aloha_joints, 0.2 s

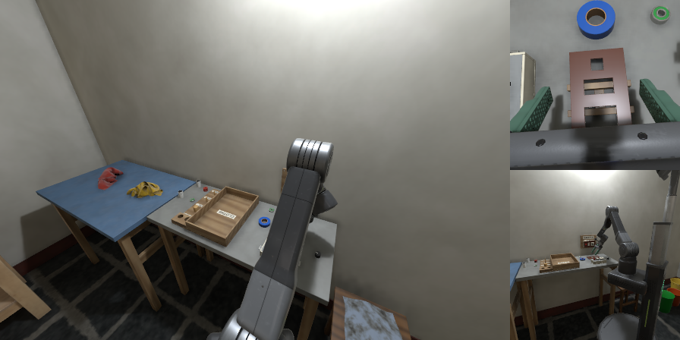R joints 31 52 72 43 65 65, 574 -209 74, 29 54 -79, 88 -47 0, 102. Torso joints 470. Base. Camera -77 -5 720, 88 -4 -47, -4 -100 0
[0.546, 0.916, 1.256, 0.743, 1.139, 1.138, 0.93, 0.470, 0.000, 0.000, 0.000]

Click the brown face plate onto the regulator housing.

[0.540, 0.954, 1.248, 0.755, 1.113, 1.120, 0.93, 0.470, 0.000, 0.000, 0.000]
